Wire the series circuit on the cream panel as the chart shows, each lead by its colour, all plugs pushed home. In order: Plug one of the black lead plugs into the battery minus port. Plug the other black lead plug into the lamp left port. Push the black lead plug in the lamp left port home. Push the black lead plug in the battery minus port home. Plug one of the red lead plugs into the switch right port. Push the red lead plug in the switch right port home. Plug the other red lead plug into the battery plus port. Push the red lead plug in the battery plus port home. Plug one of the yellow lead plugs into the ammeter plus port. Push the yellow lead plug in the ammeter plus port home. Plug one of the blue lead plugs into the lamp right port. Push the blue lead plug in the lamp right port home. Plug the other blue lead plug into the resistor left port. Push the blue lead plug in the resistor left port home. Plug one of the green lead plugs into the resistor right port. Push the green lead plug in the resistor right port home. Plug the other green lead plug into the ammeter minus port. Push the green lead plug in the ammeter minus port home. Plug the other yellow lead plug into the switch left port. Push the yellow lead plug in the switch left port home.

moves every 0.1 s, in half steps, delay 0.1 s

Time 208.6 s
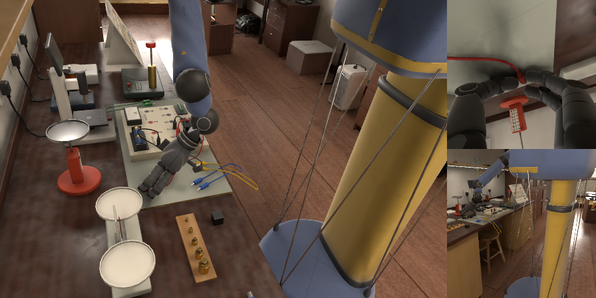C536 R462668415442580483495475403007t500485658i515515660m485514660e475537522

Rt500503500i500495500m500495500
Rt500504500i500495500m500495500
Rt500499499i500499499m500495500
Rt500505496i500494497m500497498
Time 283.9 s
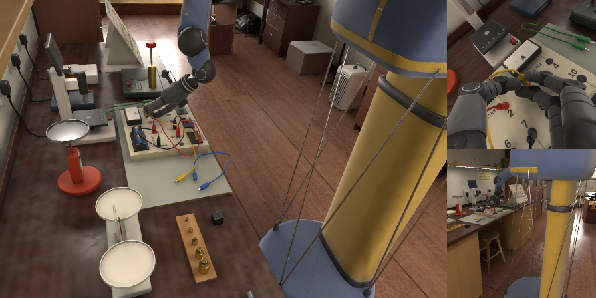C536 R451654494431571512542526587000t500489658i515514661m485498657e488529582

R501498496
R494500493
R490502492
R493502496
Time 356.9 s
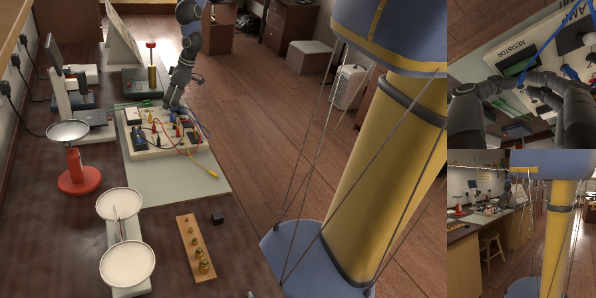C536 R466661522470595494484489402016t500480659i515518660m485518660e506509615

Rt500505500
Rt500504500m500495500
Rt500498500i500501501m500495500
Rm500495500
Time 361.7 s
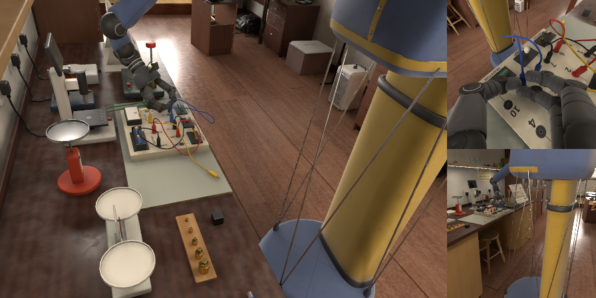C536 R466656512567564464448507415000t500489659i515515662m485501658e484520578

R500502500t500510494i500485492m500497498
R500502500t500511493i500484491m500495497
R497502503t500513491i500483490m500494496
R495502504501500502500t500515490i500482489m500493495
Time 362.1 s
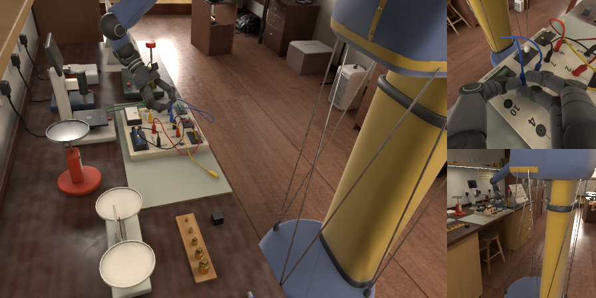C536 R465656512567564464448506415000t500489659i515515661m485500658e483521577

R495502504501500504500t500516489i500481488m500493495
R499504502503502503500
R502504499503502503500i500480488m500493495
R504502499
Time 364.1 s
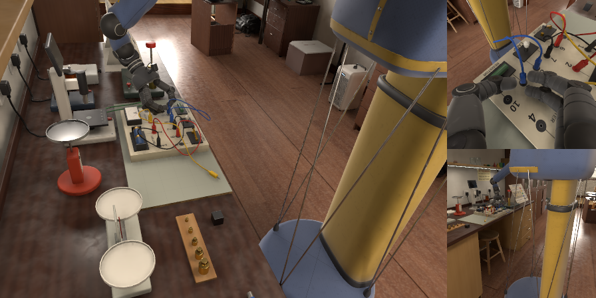C536 R464658513564568465447506415015t500480658i515518661m485517660e486519583

R505480495527500553500m500501500e533438580
R506480490529500558500e528444565
R506484492531500560500e521456546
R506484490531498560500
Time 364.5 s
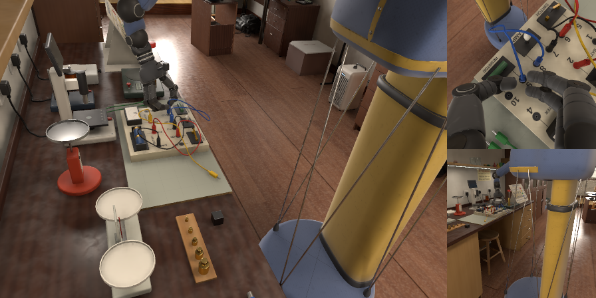C536 R464655513533593482447503415015t500480658i515518661m485518660e492508597

R504486493531498558500
R505490495521500540500
R503494497509500518500
hold
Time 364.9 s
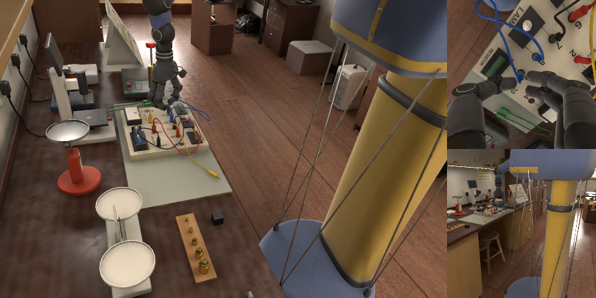C536 R463653512501600499447500415015t500480658i515518661m485518660e492505598

hold
R503500503
R502500508t500504500i500495499m500496500
Rt500505500i500494499m500495500
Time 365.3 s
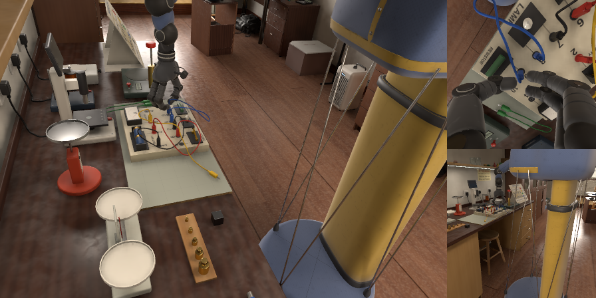C536 R463654513501600500448500415015t500480658i515518661m485518660e492505598

Rm500495500
Rt500504500i500495500m500495500
Rt500503500i500499500m500495500
Rt500504500i500501500m500495500
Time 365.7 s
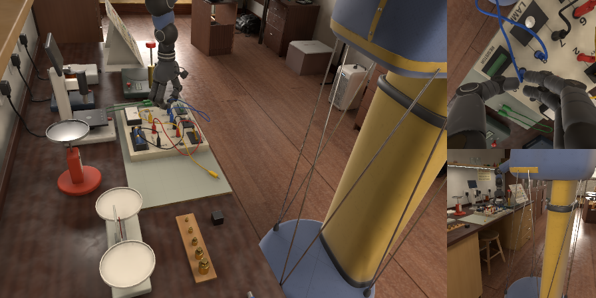C536 R463654513501600500448500415003t500486659i515512660m485512660e492505598

Rt500504500m500495500
Rt500504500m500497500
Rt500501499i500497499m500499499
Ri500495499
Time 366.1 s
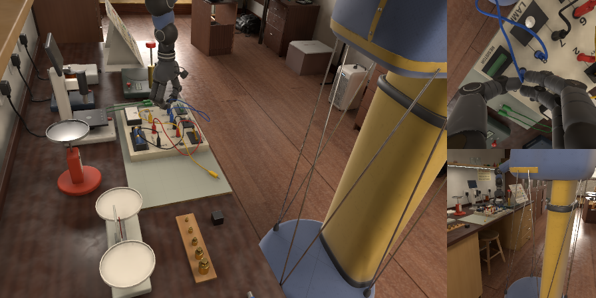C536 R463654513501600500448500415000t500490659i515514660m485507660e492505599

Rt500501499i500494499m500498499
R504498499t500503498i500496499
R504500499m500498499
R504504499t500504497i500496498
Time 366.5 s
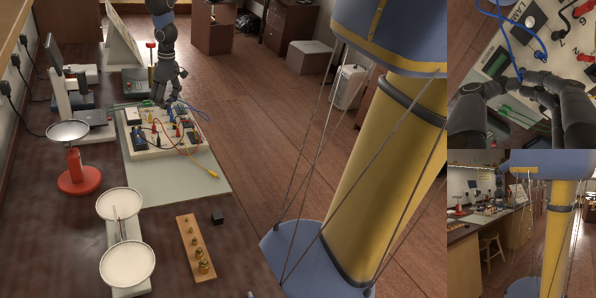C536 R463654513501600500448500415000t500489658i515512660m485505659e492505599

R504508499t500505497i500495498m500498499
R504512499
R502514499
R502516499t500505498i500493498m500498499
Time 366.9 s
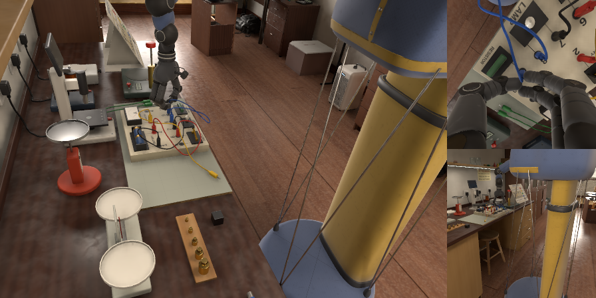C536 R463654513501600499448500415000t500489657i515513659m485504658e492506598

R504518499
Rt500506497i500492498m500498499
hold
hold
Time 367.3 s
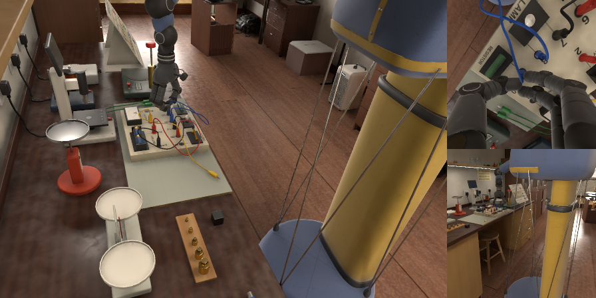C536 R463656513501600499448500415000t500490657i515513659m485503658e492507598

Rt500508496i500491497m500497498
hold
hold
hold
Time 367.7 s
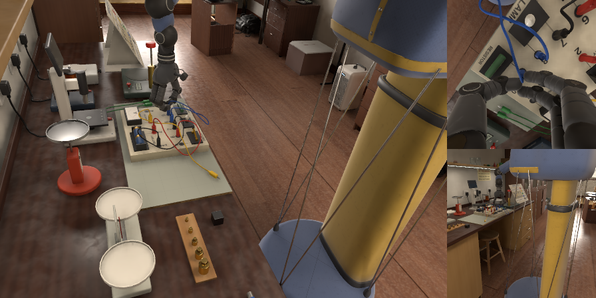C536 R463656513501600499448500415000t500490657i515513659m485503657e492507598

R506504500t500509495i500489496m500497498
R506500500t500507496i500492497
R504498499t500502499i500497499m500499500
R504496499t500499500i500500499m500501500
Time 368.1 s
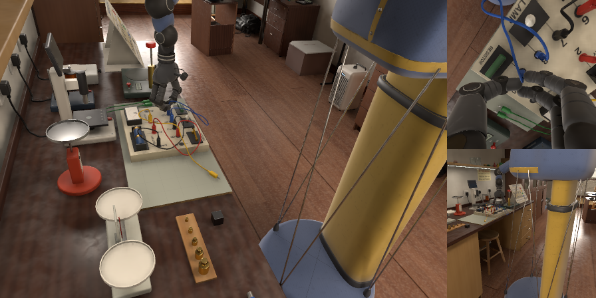C536 R463656513501600500448500415000t500490658i515513659m485503658e492507598

R504490499t500498500i500502500m500502500
R504482499t500500499i500500499m500500499e498486499
R504470499t500499500i500501500m500502500e498480501
R501460498t500495501i500504501m500510502e501480504
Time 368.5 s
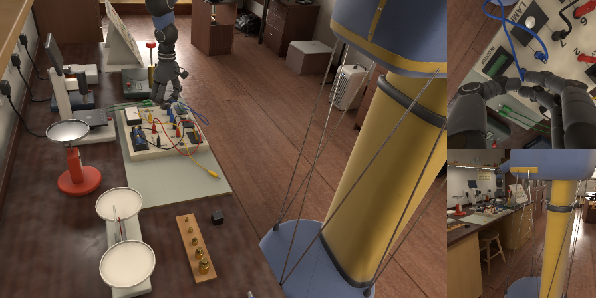C536 R463652513500600500448500415000t500489657i515514659m485504657e492504598

R502452499502492499500t500486502i500513501m500513501e506480513
R497446503502480499500t500480501i500520501m500519501e505476511
R495450505499454496500i500515500m500520501e502470506
R491456505498428494500t500491500i500507500e499466502
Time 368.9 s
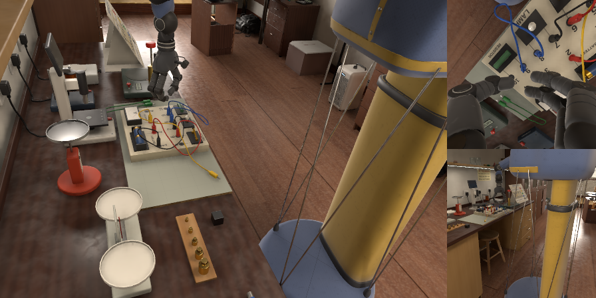C536 R463643514501600500462500407034t500470659i515531660m485523659e493498601

R488464508498414494500e495466497
R484472511496410493500t500498500i500496500m500495500e495466495
R483480513494410493500t500507500i500488500m500488500e494474493
R479484514494410493500t500508500i500488500
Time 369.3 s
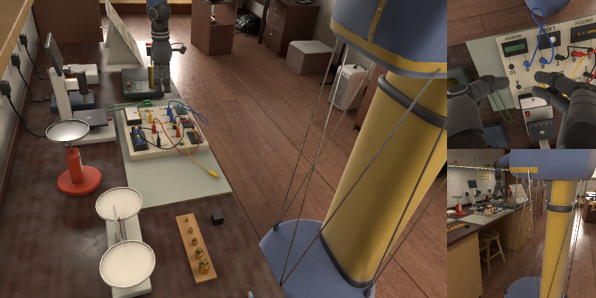C536 R459637517507600499525497403036t500468659i515528660m485525660e492491600

R480490516493410496500t500512500i500494500m500495500
R481494516493412496500i500495500m500497500e488480487
R482498517491412496500t500500499i500497499m500497499
R480500516488412495500t500498500i500497500m500498500
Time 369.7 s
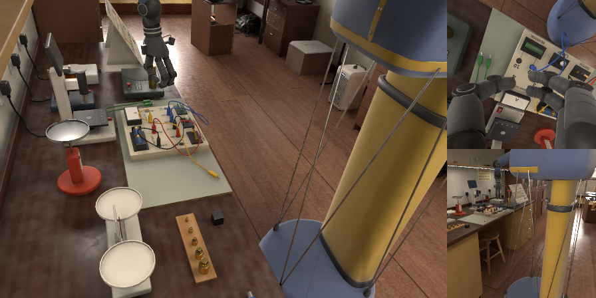C536 R455636520512599498578490438018t500479659i515519660m485519660e491487598

R484506519488410495500t500500499i500498499e487486483
R486510516486410495500t500507497i500495498m500495498e483484476
R488512516484412496500t500502500i500499500m500499500e485490477
R491516519484412496500t500505499i500497499m500497499e485492475
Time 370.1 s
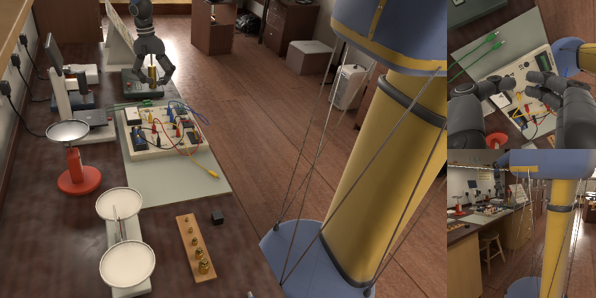C536 R451638524518598498598482499012t500481657i515516658m485515659e488483594

R493518519483412498500t500499502i500502502m500503502
R494518516482414497500m500503501
R497524518481414497500
R498528517481416497500
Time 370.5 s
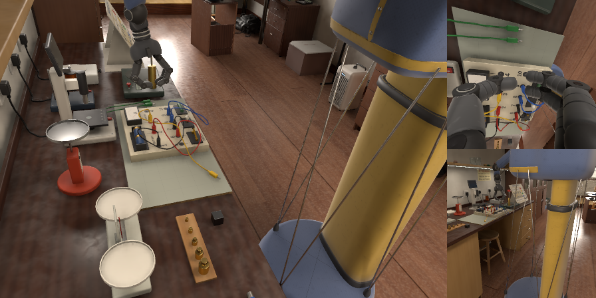C536 R450643528523597497579483559014t500480658i515517660m485518660e485482589

R500536523483428498500i500501500e490524486
R499544525485446500500e499550504
R500550529492470500500e510574520
R500548529e515576523
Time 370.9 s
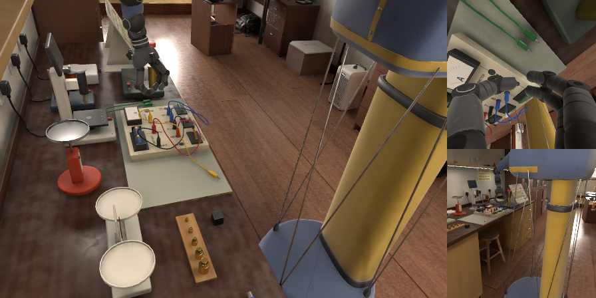C536 R449653533526596497549490587015t500480659i515518660m485518660e485490589

R501528518500498500500e510554514
R504508505e505524505
Re499510498
R503496497
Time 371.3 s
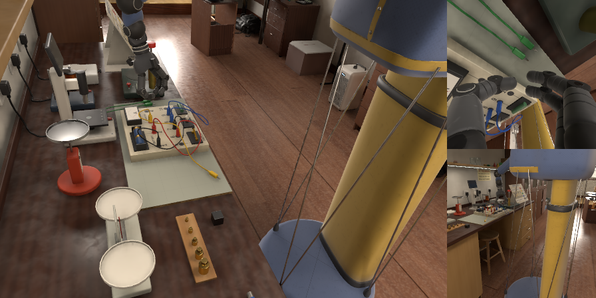C536 R449657536526596497548490587015t500480659i515518660m485518660e487496591

hold
hold
hold
hold
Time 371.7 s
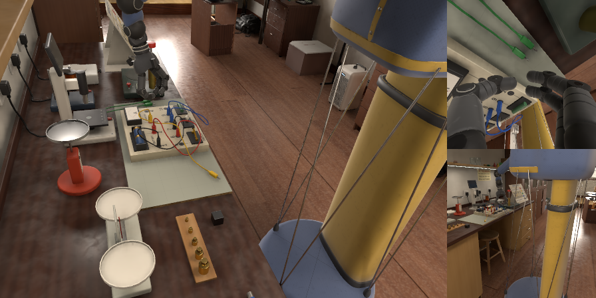C536 R449657536526596497548490587015t500480659i515518660m485518660e487497591

R502496499
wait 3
R492518508e507534502
R482538517501500502500e509562504
R486544518e511566503
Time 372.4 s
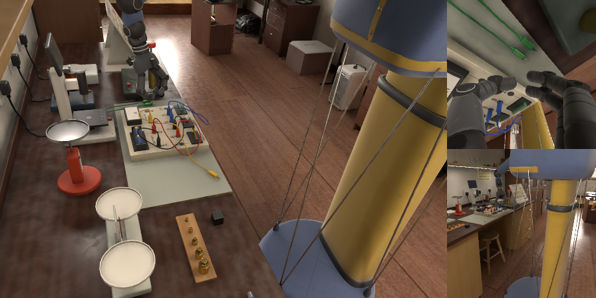C536 R448659537526596497548490587015t500480659i515518660m485518660e488502592

R491536511499502502500
R499530502
R502522499
R504510499
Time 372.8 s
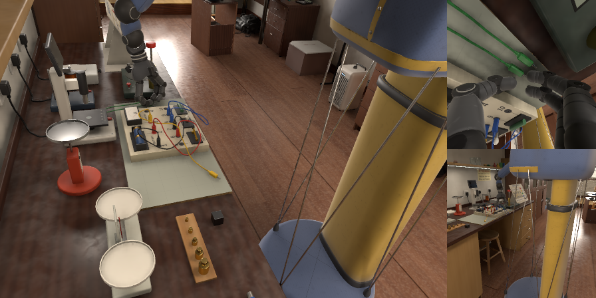C536 R446668539526597496549491587015t500480659i515518660m485518660e489509592

R502502499
R500498494501504502500
R499496490500510500500
R501496487500512500500
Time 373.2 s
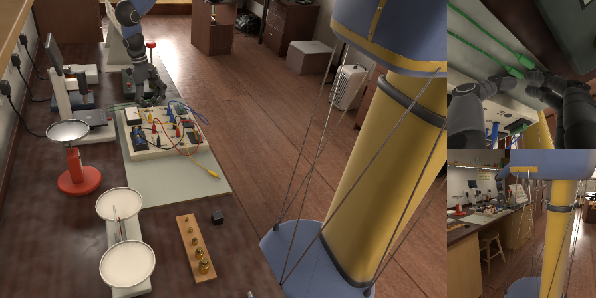C536 R446669539525597496550491586015t500480659i515518660m485518660e489510592

R501496489500514500500
R501496489500514500500
R501496489500512500500
R501496487500512500500
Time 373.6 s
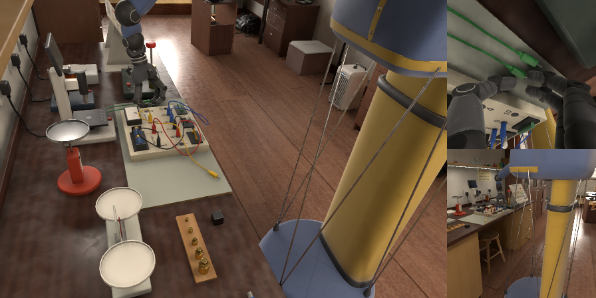C536 R445669536525597493558490581015t500480659i515518660m485518660e489511592

R499498488500514500500
R499498488500514500500
R499496490500514500500
R499496488500516500500
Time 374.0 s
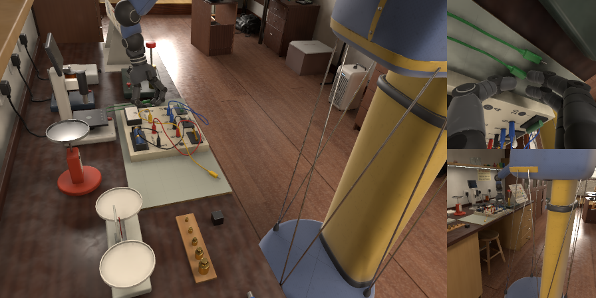C536 R445669534524597491566490575015t500480659i515518660m485518660e490512593

R497496490500514500500
R500496492501508502500
hold
hold
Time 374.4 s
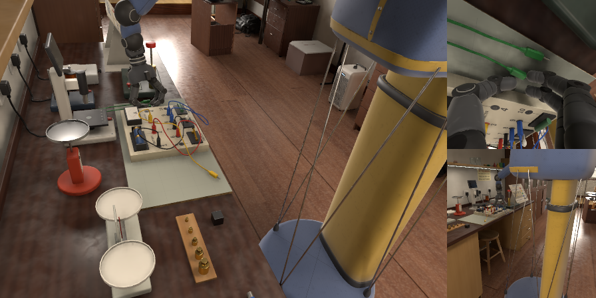C536 R444669533523597489572490569015t500480659i515518660m485518660e491513594

hold
hold
hold
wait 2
R501496502498490494500
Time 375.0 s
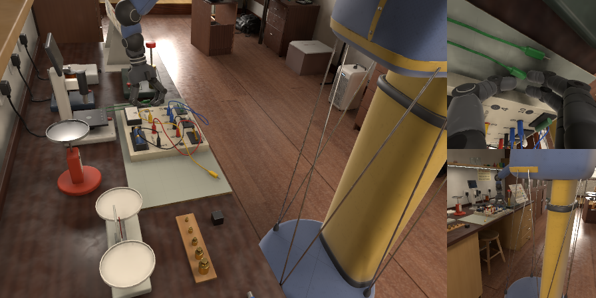C536 R444669532523597489572490569015t500480659i515518660m485518660e491513594

R497496505497480488500
R493494504496476485500
R491494505498478484500
R490496503497486482500
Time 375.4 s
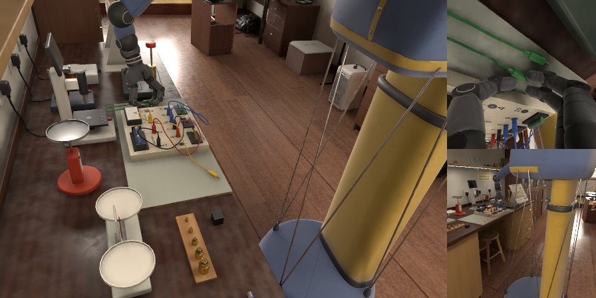C536 R443668534534594491560486579015t500480659i515518660m485518660e486513585

R494498500497496480500
R494500500496500478500
R496500499497502480500
R497500497499502488500
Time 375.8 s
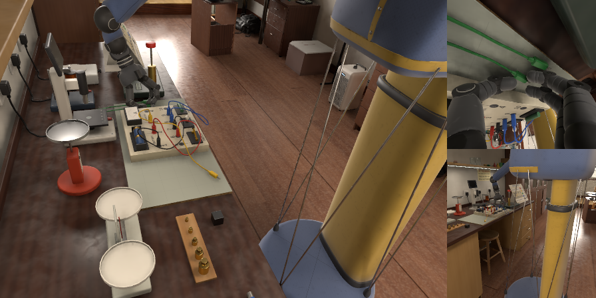C536 R442668534547587488556481580016t500480659i515518660m485518660e481517573

hold
hold
hold
Rt500505500i500495500m500496500
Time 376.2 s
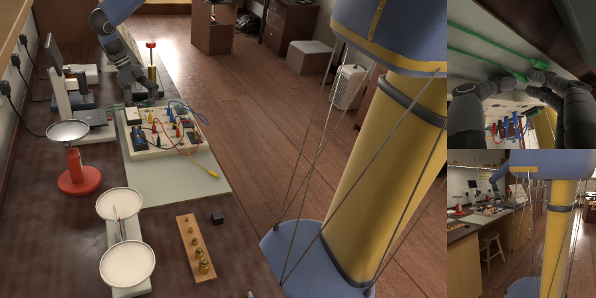C536 R441668533549586488556480580016t500480659i515519660m485518660e480518571

R504498499m500495500
Rt500505500i500495500m500495500
Rt500504500i500494500m500495500
Rm500495500
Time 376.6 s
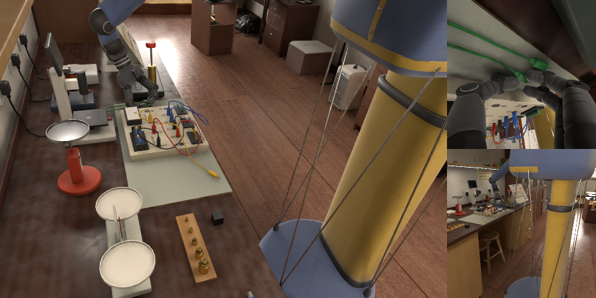C536 R441668534549587488556479580006t500486659i515517661m485513660e480518571

Rt500503500i500494500m500495500
Rt500499500i500498499m500498500
Rt500505496i500494496m500497497
Rt500510493i500489494m500493495
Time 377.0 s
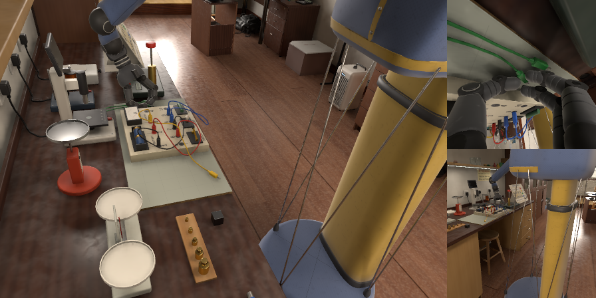C536 R441668534549587488556479580002t500487659i515515660m485509659e480518571

Rt500515490i500486492m500490493
Rt500514491
R504494499t500514491i500483492m500494498
R504486499t500514491
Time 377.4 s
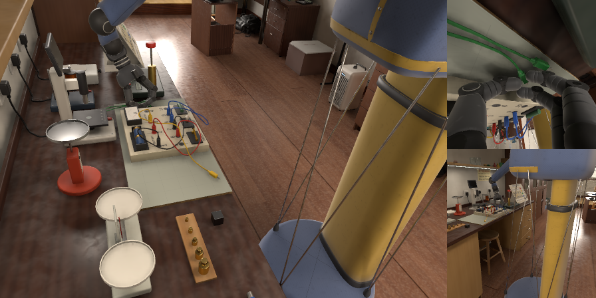C536 R441668533549587488556479580000t500489658i515517661m485502655e480518571

R504474499t500513492m500496499
R504464499t500510494i500484492m500498499
R504450499t500506496i500487494m500501501
R504442499i500488494
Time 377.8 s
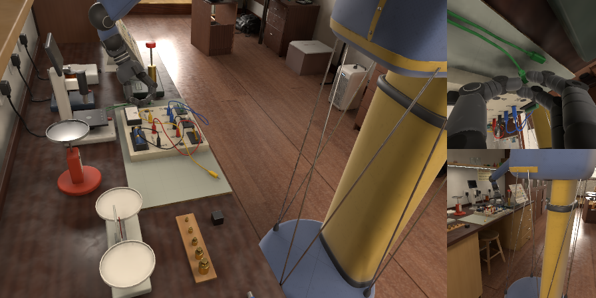C536 R441661533548587488556480580000t500489658i515516662m485502656e480513574

R504440499t500506496
R504448499
R502468499499500498500
hold
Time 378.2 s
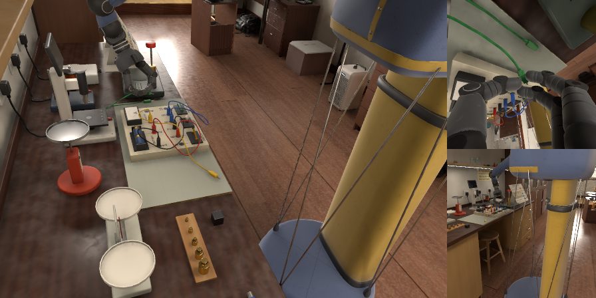C536 R441652533548587488556480580000t500489659i515516662m485503657e481507579

R504496499
hold
R503494495501496502500
R505484480500480506500
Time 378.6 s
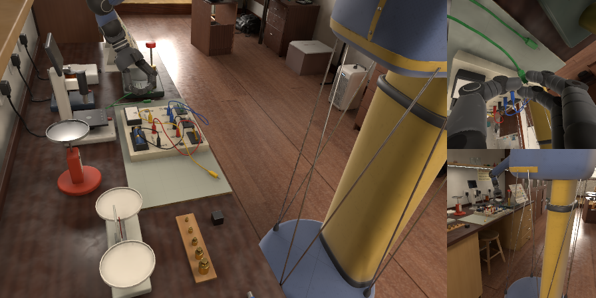C536 R441652533549587488555480581000t500489659i515516662m485503657e481507578

R508472461498464515500e484464481
R510470445500456521500t500507496i500488494
R511476443501454527500
R512488447498456530500
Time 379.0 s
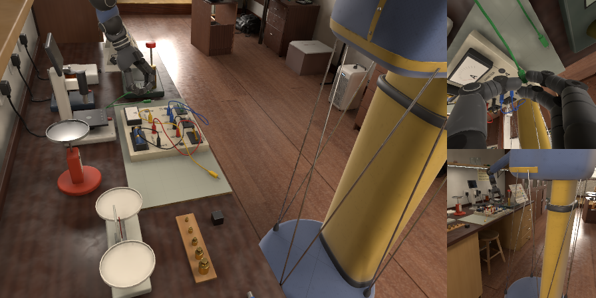C536 R442647524538592501532486594000t500489659i515516661m485503657e479498577

R512498453495458535500t500508494i500487493m500499499e512498528
R511510458493460535500t500510494i500486493m500498499e521514540
R509516458491464536500t500511493i500485492m500496498e518514534
R507520465490476525500t500513492i500484491m500495498
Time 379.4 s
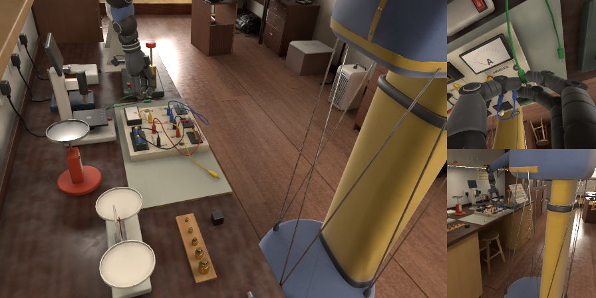C536 R443649515514599505505495600000t500489659i515516662m485502657e482497582

R505522474494488516500t500514491i500482490m500495497
R504524484
R502524491t500513492m500496498
R503524497498500501500t500510494i500485492m500498499
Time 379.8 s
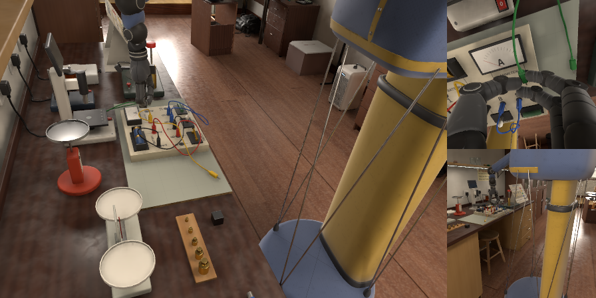C536 R443655511507600503500497600000t500489659i515516662m485501657e482500582

R504522499t500507496i500487494m500500501
R502512499
R501502498
hold
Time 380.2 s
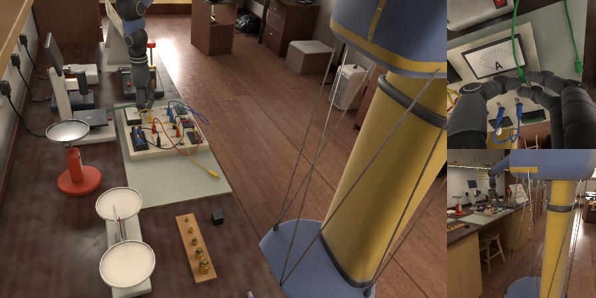C536 R443658512507600502500498600000t500489660i515515662m485502658e482502582

hold
Rt500506496i500491495m500500499
Rt500502499i500497499m500500499
Rt500499500i500501500m500501500
Rt500498500i500502500m500502501
